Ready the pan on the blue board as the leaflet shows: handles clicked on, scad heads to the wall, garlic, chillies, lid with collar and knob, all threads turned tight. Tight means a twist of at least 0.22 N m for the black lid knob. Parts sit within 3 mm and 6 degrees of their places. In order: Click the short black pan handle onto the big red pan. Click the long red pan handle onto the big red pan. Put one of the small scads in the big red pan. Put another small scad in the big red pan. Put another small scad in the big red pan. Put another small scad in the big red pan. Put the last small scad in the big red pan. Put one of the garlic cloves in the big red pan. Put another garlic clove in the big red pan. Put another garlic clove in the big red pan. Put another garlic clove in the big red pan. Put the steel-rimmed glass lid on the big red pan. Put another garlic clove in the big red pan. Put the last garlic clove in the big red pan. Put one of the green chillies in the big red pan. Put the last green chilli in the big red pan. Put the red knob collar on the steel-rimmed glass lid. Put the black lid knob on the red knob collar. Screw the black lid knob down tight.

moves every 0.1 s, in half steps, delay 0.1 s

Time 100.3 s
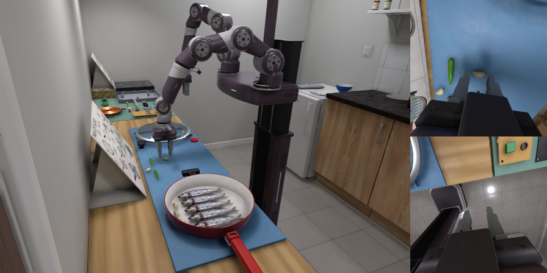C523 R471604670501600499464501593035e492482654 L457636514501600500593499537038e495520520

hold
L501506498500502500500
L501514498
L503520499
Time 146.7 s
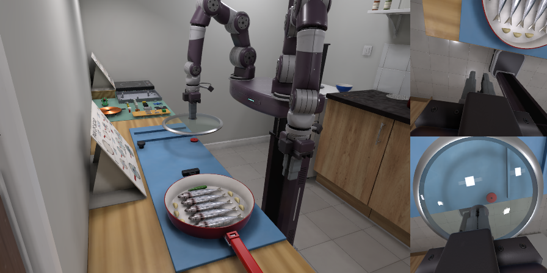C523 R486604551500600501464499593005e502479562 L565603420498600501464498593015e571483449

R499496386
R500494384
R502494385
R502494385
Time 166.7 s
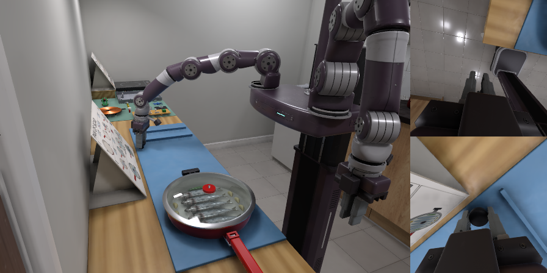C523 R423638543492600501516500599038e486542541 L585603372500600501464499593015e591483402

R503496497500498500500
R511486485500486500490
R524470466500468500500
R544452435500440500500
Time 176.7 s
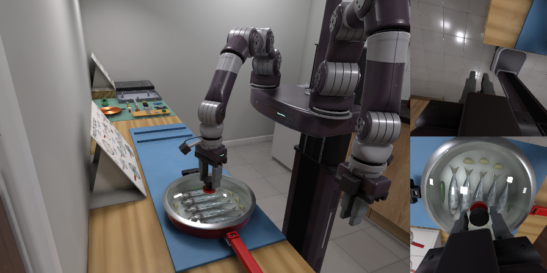C523 R505616427501600500570500429048e529510472 L585603372500600501464499593015e591483402

hold
hold
hold
hold
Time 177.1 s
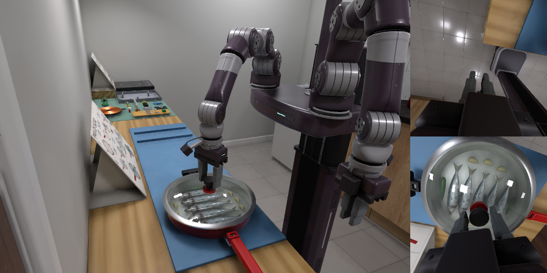C523 R505616427501600501573500432048e529510472 L585603372500600501464499593015e591483402

hold
R501498504
hold
hold
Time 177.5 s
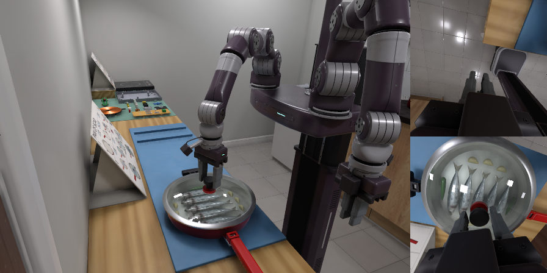C523 R505616427501600501573500432048e529510472 L585603372500600501464499593015e591483402

hold
R501500503500498500482
hold
hold
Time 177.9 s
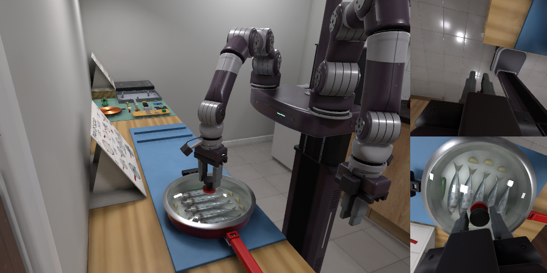C523 R505616427501600501574500432039e529510472 L585603372500600501464499593015e591483402

hold
R501500503499526502500
R501500503499570502500
R501502503500602500500
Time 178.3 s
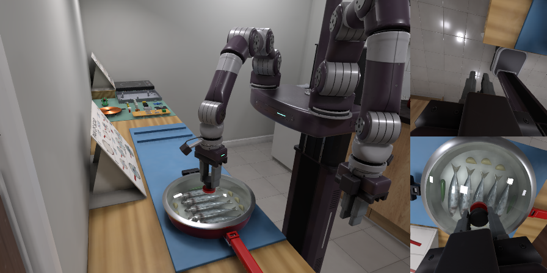C523 R505616427500600500564500423038e529510472 L585603372500600501464499593015e591483402

R501504504500612500500
R501506504500614500500
R501506504500616500500
R501506504500616500500
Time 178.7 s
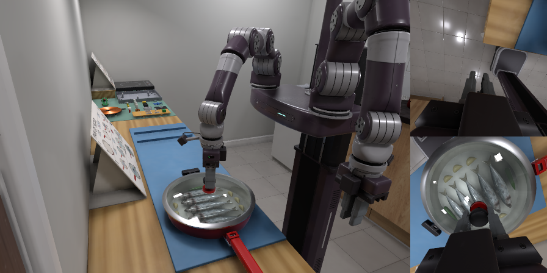C523 R505616427500600500488500401038e529510472 L585603372500600501464499593015e591483402

R501506504501614498500
R500506506501616498500
R502506507500614500500
R502506507502616501500
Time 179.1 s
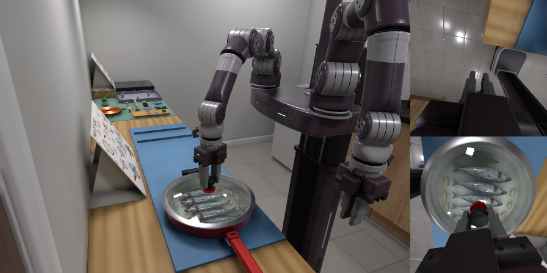C523 R505616426501600500419500441038e529511472 L585603372500600501464499593015e591483402

R502506507503616499500
R503506505501614498500
R503506505500616500500
R504506506500616500500
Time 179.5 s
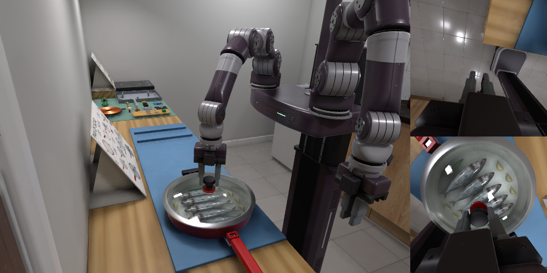C523 R505616427500600500402500520038e529511472 L585603372500600501464499593015e591483402

R504506506501614498500
R504506506501614498500
R504506506501616498500
R505506504500616500500
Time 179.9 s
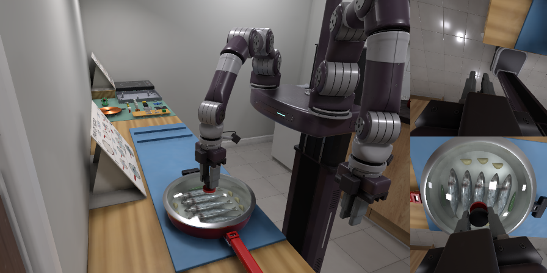C523 R505616427500600500448500585038e529511472 L585603372500600501464499593015e591483402

R505506504500616500500
R503506503500616500500
R503506503501614498500
R503506503500616500500
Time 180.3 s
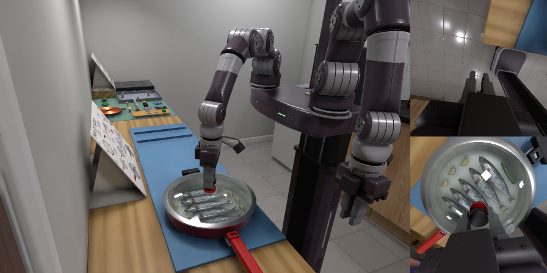C523 R505616427500600500529500596038e529511472 L585603372500600501464499593015e591483402

R501506503500616500500
R501506503500616500500
R502506501500614500500
R502506501500616500500
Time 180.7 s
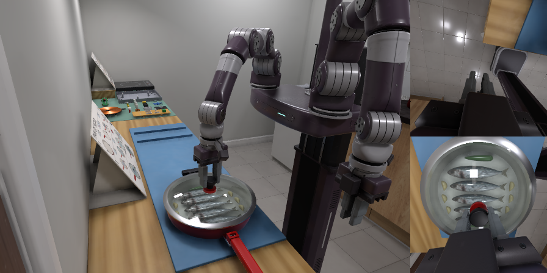C523 R505616427500600501590499544038e529511472 L585603372500600501464499593015e591483402

R501506503500614500500
R501506503500590500500
R499506502500546500500
hold
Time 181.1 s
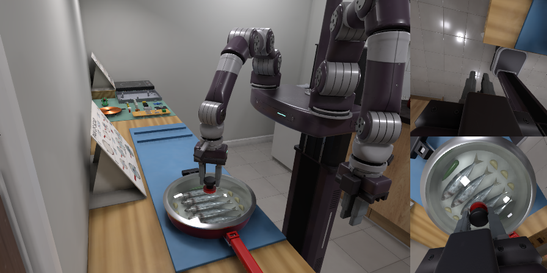C523 R506616427501600500597499475038e529511472 L585603372500600501464499593015e591483402

hold
R499502504500500500510
R499498504500492500500
R499496502500454500500
